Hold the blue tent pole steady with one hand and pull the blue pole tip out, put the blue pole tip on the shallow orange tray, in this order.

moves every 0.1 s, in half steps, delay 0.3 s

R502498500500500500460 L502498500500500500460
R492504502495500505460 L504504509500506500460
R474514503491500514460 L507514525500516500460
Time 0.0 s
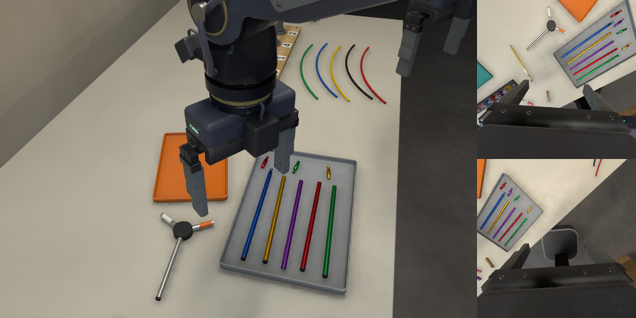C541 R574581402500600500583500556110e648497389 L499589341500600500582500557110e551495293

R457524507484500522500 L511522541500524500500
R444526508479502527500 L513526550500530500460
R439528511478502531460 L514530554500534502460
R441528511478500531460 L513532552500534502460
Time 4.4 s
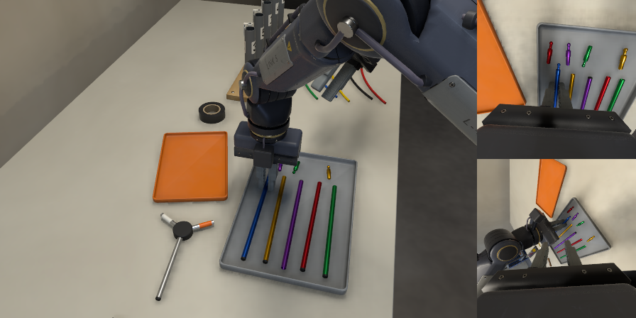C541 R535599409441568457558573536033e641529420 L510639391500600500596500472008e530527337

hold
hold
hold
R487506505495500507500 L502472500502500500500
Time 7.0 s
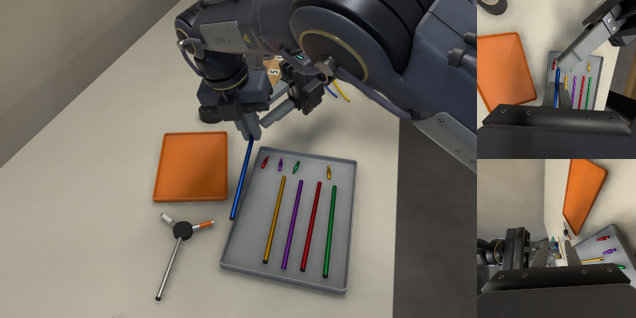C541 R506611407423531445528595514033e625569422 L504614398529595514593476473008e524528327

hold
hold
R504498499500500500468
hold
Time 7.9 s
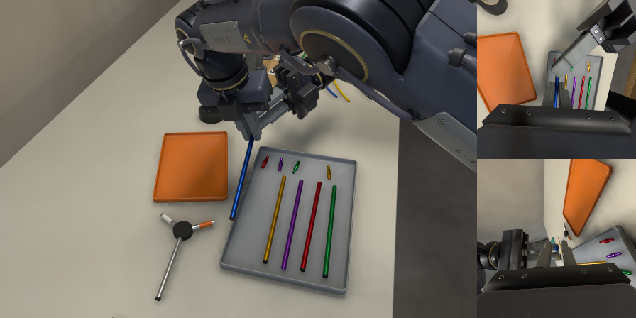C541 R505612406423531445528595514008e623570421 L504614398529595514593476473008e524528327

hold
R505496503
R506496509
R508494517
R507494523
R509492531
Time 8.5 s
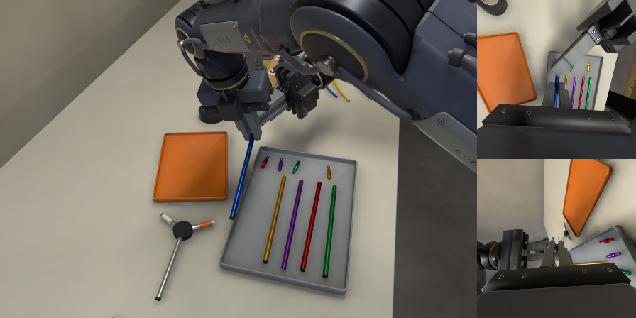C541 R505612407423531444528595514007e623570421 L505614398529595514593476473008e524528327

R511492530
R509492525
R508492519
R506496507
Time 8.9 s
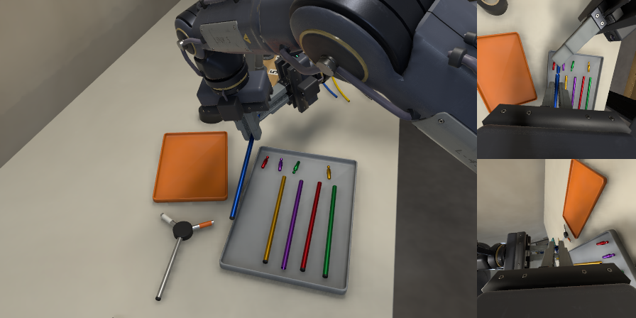C541 R506611412423531445528595514008e623570421 L504614398529595514593476473008e524528327

hold
hold
hold
L517514486496502509500
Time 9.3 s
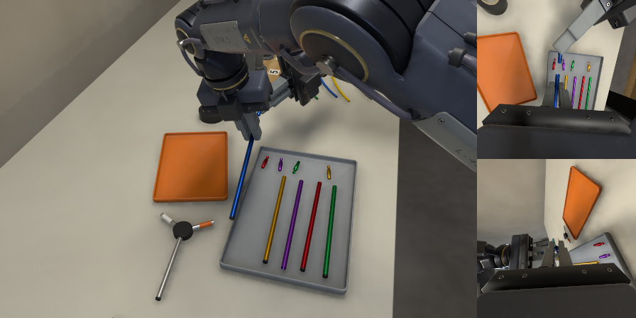C541 R507610415423531445528595514007e623570421 L504614398529595514593476473008e524528327

L533534473491502516500
L535550470490502521500
L525562474489502523500
L515564483489502523500
L508556490492500520500
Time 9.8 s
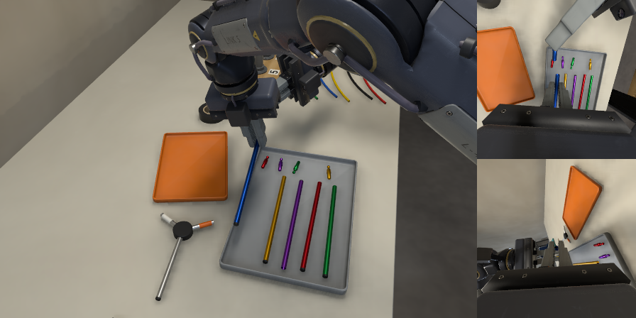C541 R507610415423531445528595514007e623570421 L508619395521597510595482473008e526524327

L505546493493500516500
L501538494494502511500
L501528496496500509500
L502516500
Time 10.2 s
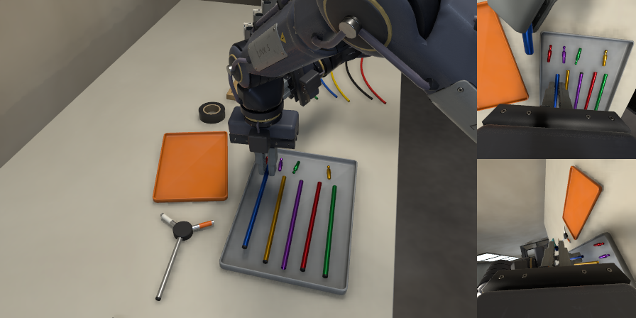C541 R507610415423531445528595514007e623570421 L511633391506600502596495473008e530524334

L502508500
hold
hold
hold
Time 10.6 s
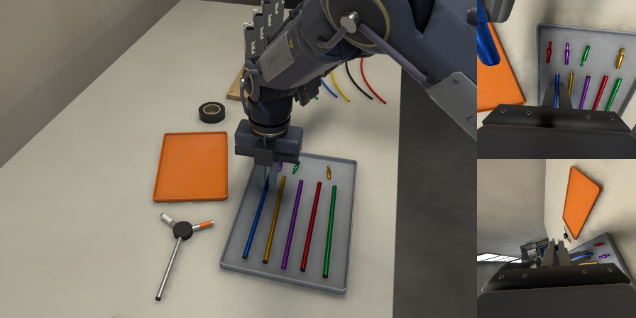C541 R507610415423531445528595514007e623570421 L511639391501600500596499473008e530526337

L502498500500502500512
hold
hold
hold
hold
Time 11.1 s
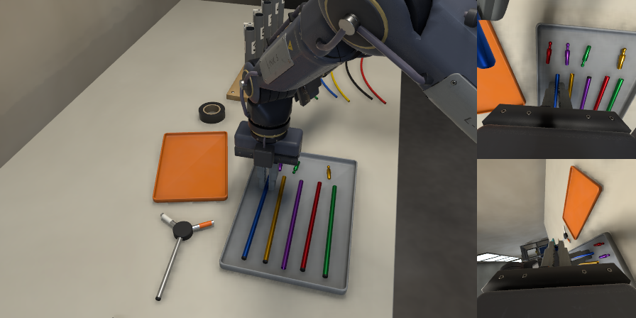C541 R507610415423531445528595514007e623570421 L511639391501600500596499472008e530526337

hold
hold
hold
hold
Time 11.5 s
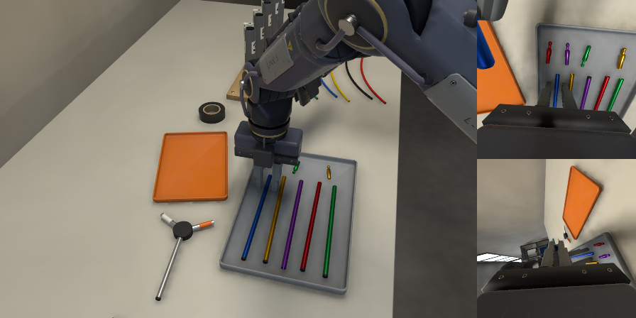C541 R507610415423531445528595514007e623570421 L511639391501600500596499472020e530526337

L502474500
L502450502504498499510
L502432508516498497500
L500426510523496495500
L496424519527496492500
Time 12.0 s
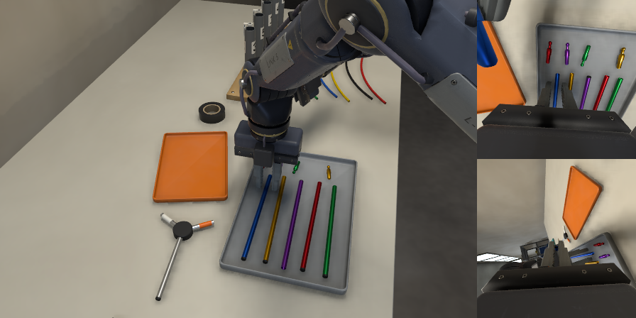C541 R507610415423531445528595514007e623570421 L511635391501600500596499472020e531523335

L493426526529496492500
L489438533527498492500
L487450537523498493500
L487466537519498494500
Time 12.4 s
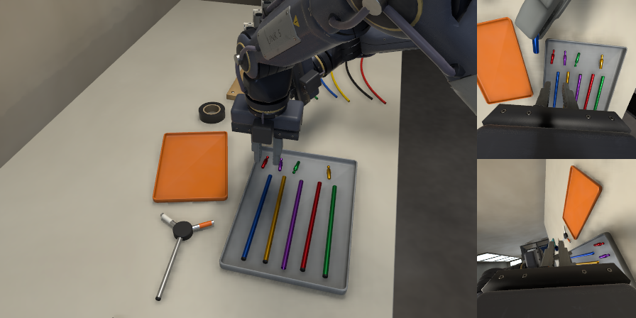C541 R507610415423531445528595514007e623570421 L510622394504599515597500474030e531517326

L488476531515498495500
L494488518
L499494506
hold
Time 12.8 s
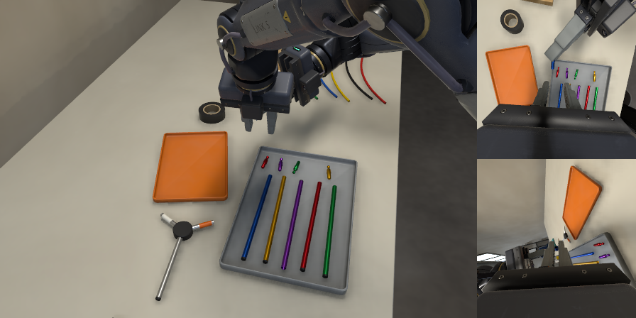C541 R507610415423531445528595514007e623570421 L507610402510594533597499476030e528517319

hold
L506502517
L509506535500498500500
L509510533
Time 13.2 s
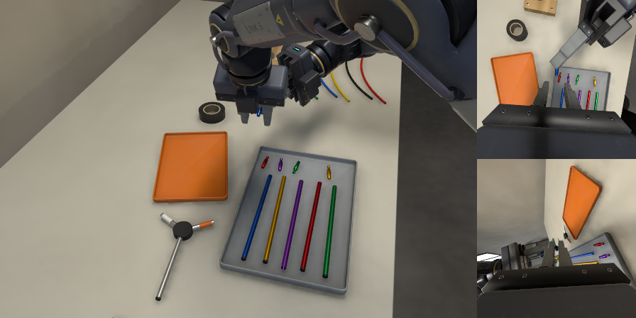C541 R507610415423531445528595514007e623570421 L506609404510593535597498476030e528518319

L506512519
hold
L504502499
hold
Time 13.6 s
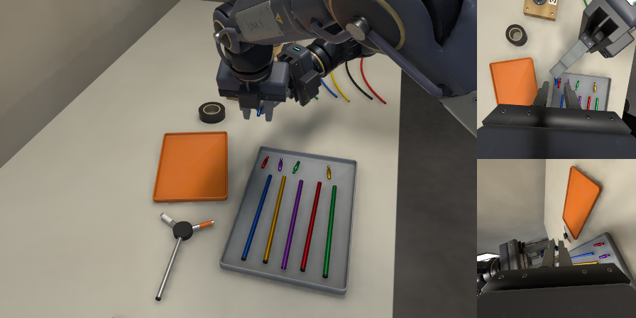C541 R507610415423531445528595514007e623570421 L507611410510593535597498477030e528521325

L502498500502500502470
hold
L502498500500500500500
hold
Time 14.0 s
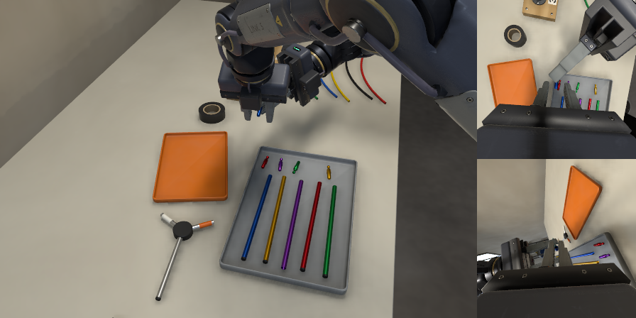C541 R507610415423531445528595514007e623570421 L508612410510593535597498477030e528521325

hold
hold
hold
hold
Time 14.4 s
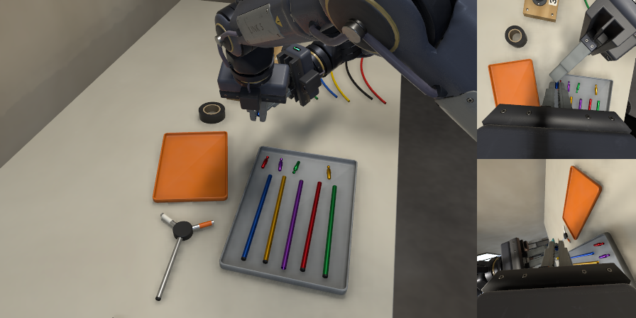C541 R507610415423531445528595514007e623570421 L507612410510593536597498477006e528521325

R502498500500500500523
hold
hold
hold
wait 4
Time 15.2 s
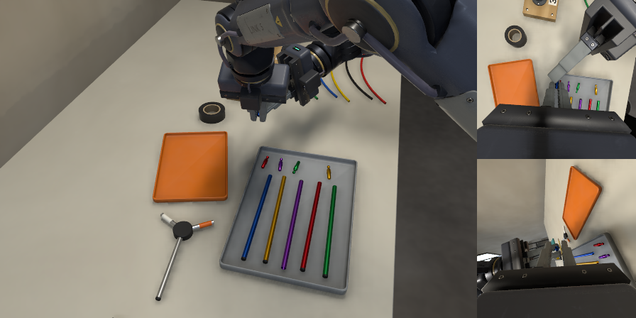C541 R507610415423531445528595514031e623570421 L507612410510593536597498477006e528521325

R539486508 L478502494496500501500
R573474515 L453510492490498502500
R590470510 L434520487485498505500
R592474491500498500520 L419530484481498506500
R584478480e585476533 L413542484479498507500
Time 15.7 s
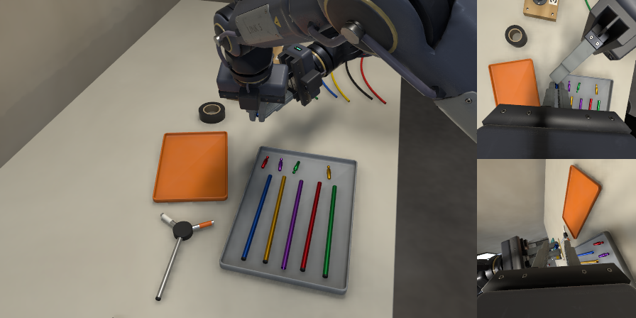C541 R509609415423531444528595514030e626568423 L505613410510593535597498477006e527522325

R573482476e574480523 L419554484479498507500
R559486477e558482514 L438562487481498506500
R547488482e543486509 L455562489483498506500
R529492490e521490504 L474556491487498505500
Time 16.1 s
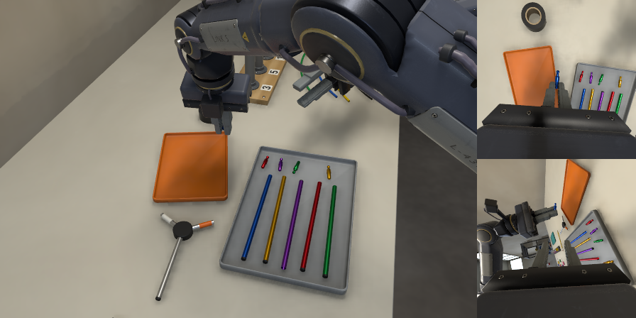C541 R528604415423531445528595514038e646560432 L488619407506597522598498479006e524532333

L489550494489498504500
L495536497493500504500
L500524498
L502510498
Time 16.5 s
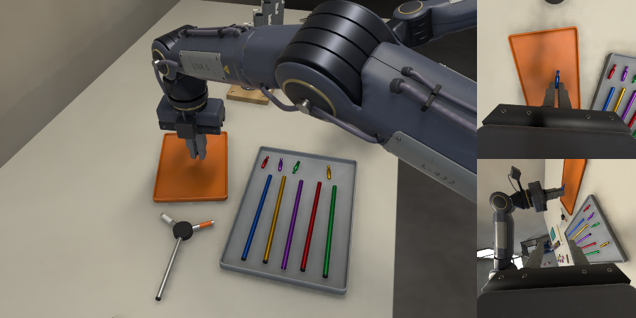C541 R538602411423531445528595514050e656556435 L477633405503600509598499480006e522548342

hold
R502498498
hold
L502498500500500500520
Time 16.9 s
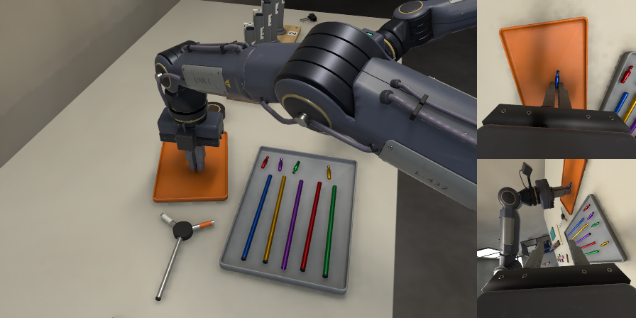C541 R538602411423531444528595514050e656556435 L477639405501600506598500480006e523553344

hold
hold
L503498497
hold
hold
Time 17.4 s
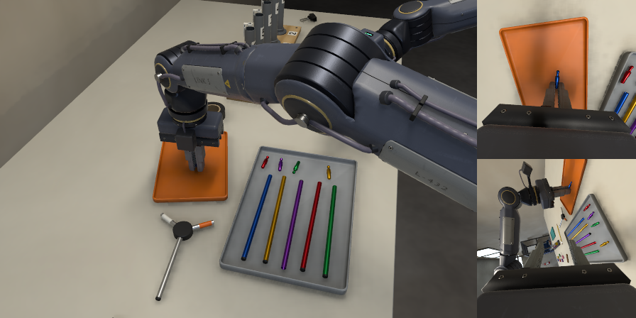C541 R538602411423531444528595514050e656556435 L476639405501600506598500480011e523553344

L502494498
L502472498
L505448497
L509426494
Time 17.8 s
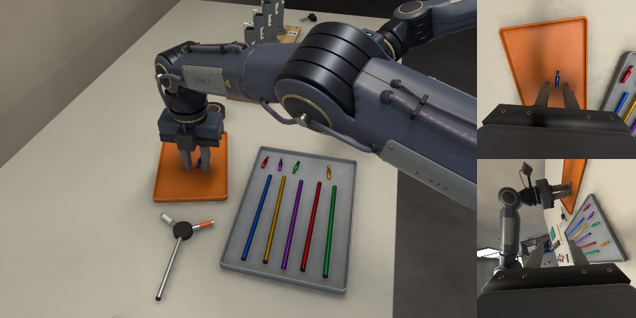C541 R538602411423531444528595514050e656556435 L476639405501600506598500481026e523553344

L512420489500500500524
L517422484
L521430481
L521444481
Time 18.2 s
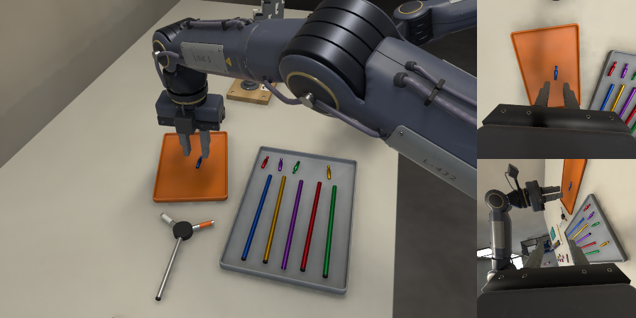C541 R538602411423531444528595514050e656556435 L477627404501600506598500480026e523546342

L519458484
L512474489
hold
hold
